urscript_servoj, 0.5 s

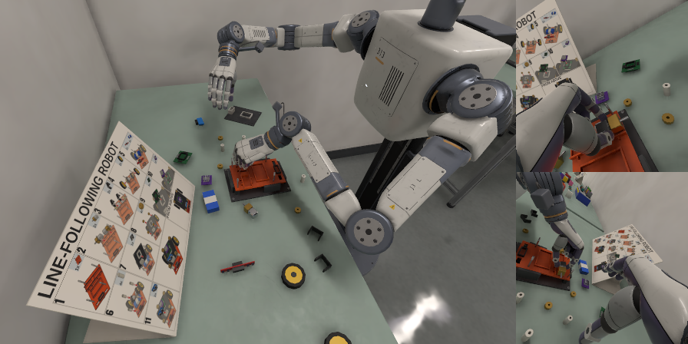R joints 49 59 -42 103 108 -58 -41, 538 -198 188, 12 32 -94, 35 87 34, 96, tips 15 -12 123, 21 106 124, 4 106 125, -13 107 122, -28 104 102. L joints 46 21 -67 113 10 -83 76, 524 -24 69, 17 -22 -96, -98 0 -17, 9, tips 15 -29 124, 15 -61 126, 7 -45 63, -10 -43 56, -22 -41 51. Torso joints 721. Base. Camera 646 549 657, -20 -65 -73, -97 25 4
servoj([0.8581, 1.0353, -0.7404, 1.7992, 1.8768, -1.0160, -0.7121]) # right
rq_move(0) # right
set_thumb([0.015, -0.012, 0.123]) # right
set_index([0.021, 0.106, 0.124]) # right
set_middle([0.004, 0.106, 0.125]) # right
set_ring([-0.013, 0.107, 0.122]) # right
set_little([-0.028, 0.104, 0.102]) # right
servoj([0.7962, 0.3721, -1.1687, 1.9800, 0.1728, -1.4571, 1.3332]) # left
rq_move(232) # left
set_thumb([0.015, -0.029, 0.124]) # left
set_index([0.015, -0.061, 0.126]) # left
set_middle([0.007, -0.045, 0.063]) # left
set_ring([-0.010, -0.043, 0.056]) # left
set_little([-0.022, -0.041, 0.051]) # left
set_torso([0.721])
set_base([0.000, 0.000, 0.0000])

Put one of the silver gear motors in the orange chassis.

servoj([0.8590, 1.0361, -0.7401, 1.8008, 1.8769, -1.0163, -0.7107]) # right
servoj([0.8333, 0.3627, -1.1368, 1.9345, 0.3258, -1.4913, 1.3028]) # left
rq_move(255) # left
set_thumb([0.016, -0.044, 0.120]) # left
set_index([0.017, -0.048, 0.121]) # left
set_little([-0.021, -0.041, 0.051]) # left
